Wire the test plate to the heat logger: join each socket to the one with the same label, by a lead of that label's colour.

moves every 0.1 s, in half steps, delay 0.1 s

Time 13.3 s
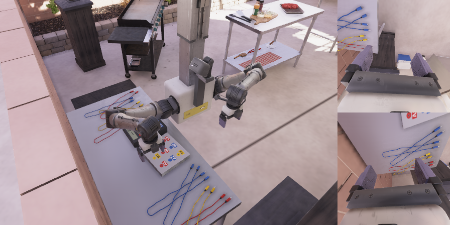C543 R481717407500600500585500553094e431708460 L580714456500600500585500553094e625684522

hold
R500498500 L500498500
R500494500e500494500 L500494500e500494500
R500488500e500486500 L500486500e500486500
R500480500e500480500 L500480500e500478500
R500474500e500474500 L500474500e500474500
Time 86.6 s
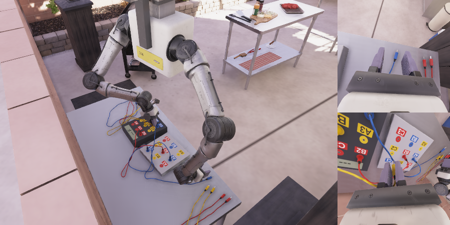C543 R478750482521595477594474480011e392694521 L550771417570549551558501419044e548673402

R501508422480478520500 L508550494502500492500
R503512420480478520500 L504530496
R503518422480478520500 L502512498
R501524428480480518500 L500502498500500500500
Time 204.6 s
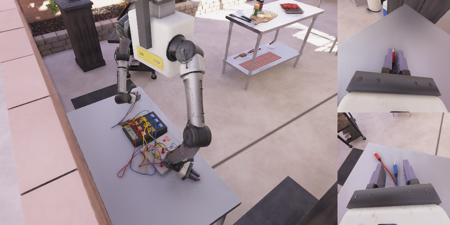C543 R439778593549545575584500446044e418703620 L540786416582545465461500408011e533692412

L496482502500500502500e500484488
L494460506498498506500
L490442510496492510500
L486430518496488514500
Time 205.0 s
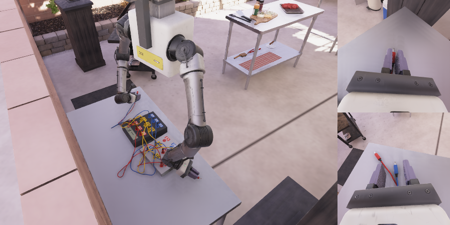C543 R439778593549545575584500446044e418703620 L539778417581548466463497407011e535686408

L478418526494486520500
L472414530492482526500
L470414536492480528500e540446476
L466418540490478528500
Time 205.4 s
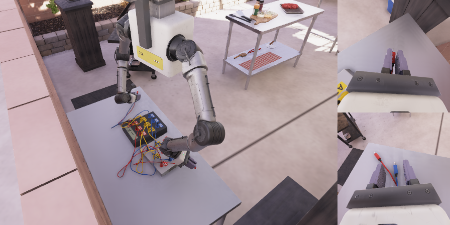C543 R439778593549545575584500446044e418703620 L533760424574561473477486404011e545674402

L457434548490478530500
L449452555490478530500
L441472563492480530500
L433486569492480530500
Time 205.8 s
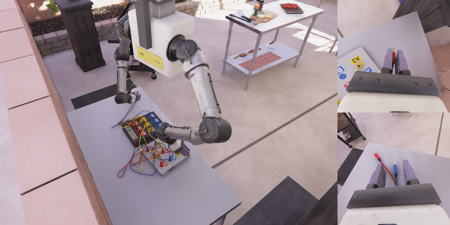C543 R439778593549545575584500446044e418703620 L524749434564574478494476403011e548670401

L429498573492478530500e458536510
L427504575492478530500
R500500500 L427506577490480530500
L427506577490480532500
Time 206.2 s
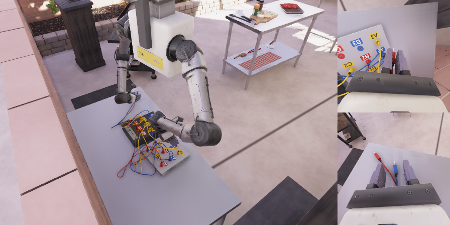C543 R439778593549546575584500446044e418704620 L508748450549585482516471406011e540678403

L425504575492480532500
L425504575492478530500e442552537
L425504575492478530500e439552543
L425504575492480530500e441552549
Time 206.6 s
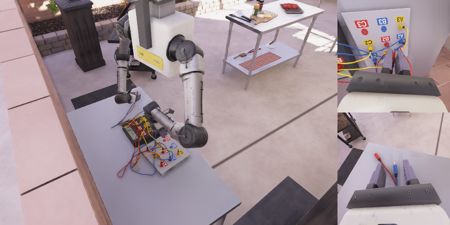C543 R439778593549545575584500446044e418703620 L492749467531593481538470412011e528690410

L427504575490480530500e441552555
L425504575490480532500e441548561
L425502575492480532500e443544565
L427502573492480530500e443540569
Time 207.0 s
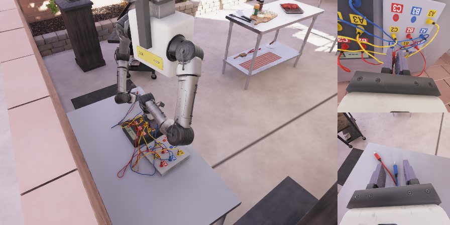C543 R439778593549545575584500446044e418703620 L473750485509597477560476423011e512704427

L427502573490480530500e443538573
L425502573490480530500e445532577
L425506573492480530500e447526579
L427508571492480530500e449520579
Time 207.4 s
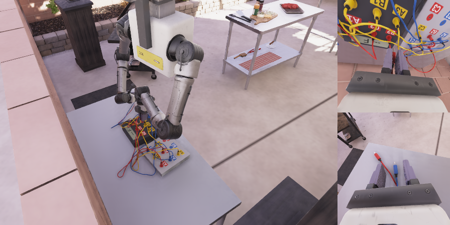C543 R439778593549545575584500446044e418703620 L456751502492595470575486436011e499711444

L433510565492482528500e455516575
L441510559492484526500e461510570
L453510545494488520500
L466508534496492514500
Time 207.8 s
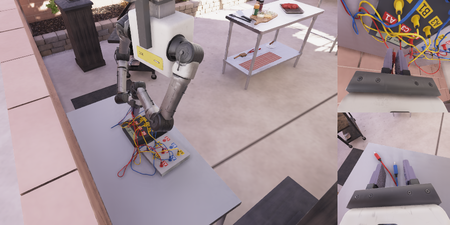C543 R439778593549545575584500446044e418703620 L443753515479590462584497446011e490714459

L482504518498496508500
hold
hold
hold
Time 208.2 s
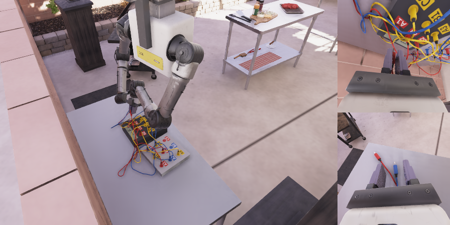C543 R439778593549546575584500446044e418703620 L441754517476589461585500448011e489714462

hold
R502504504500500500478 L502514502
R504510506e492500498 L502528502
R506514508e486500494 L502540502
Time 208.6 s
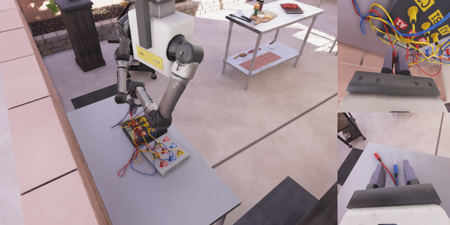C543 R440779593549545575584500446044e418703620 L441757517476589461585500448011e490715463

R504514508e488500494 L500546502
R504514508 L500550500
R504516508 L500548500
R504518506 L500536498e502500502
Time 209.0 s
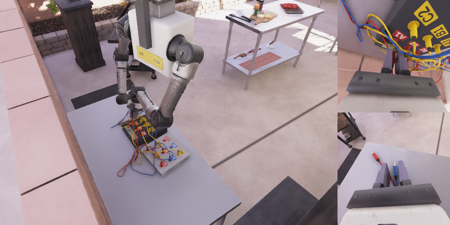C543 R441782595549545575584500446022e417704618 L441767517476589461585500448011e492716465

R500518502 L498520496
R498516498 L496508496
R500512498
R502508500
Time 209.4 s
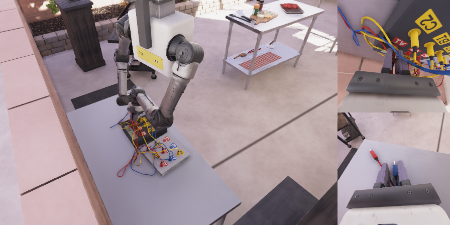C543 R441785595549545575584500446022e418705617 L441770517476589461585500448011e492716465

hold
hold
hold
R500506500498500500478 L500504498
